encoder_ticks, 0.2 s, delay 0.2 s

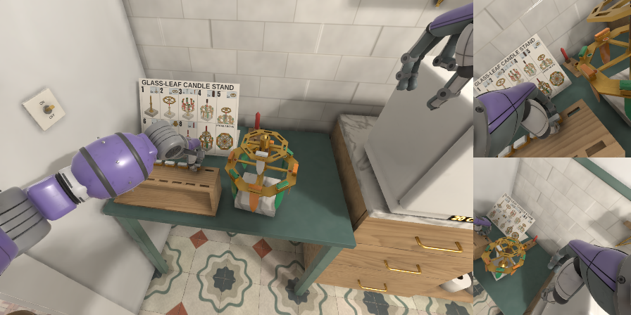R joints 89 53 -35 115 73 -103 33, 460 -221 1243, 0 0 -100, 97 25 0, 41, tips 15 19 124, 23 75 125, 7 75 126, -10 40 66. L joints 59 41 -56 88 32 -60 44, 569 212 889, 0 0 -100, -100 0 0, 7, tips 15 -36 124, 24 -58 125, 7 -58 125, -10 -40 63. Torso joints 503. Base. Camera 123 12 1400, 70 10 -71, 14 -99 0
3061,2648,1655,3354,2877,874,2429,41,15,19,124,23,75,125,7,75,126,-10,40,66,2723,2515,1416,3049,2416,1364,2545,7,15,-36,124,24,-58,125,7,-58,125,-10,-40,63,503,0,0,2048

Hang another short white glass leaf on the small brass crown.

3060,2648,1655,3354,2877,874,2429,41,15,18,124,23,75,125,7,74,126,-10,40,66,2765,2538,1442,3115,2459,1280,2537,0,16,-48,119,23,-53,123,6,-51,122,-10,-40,59,503,0,0,2048
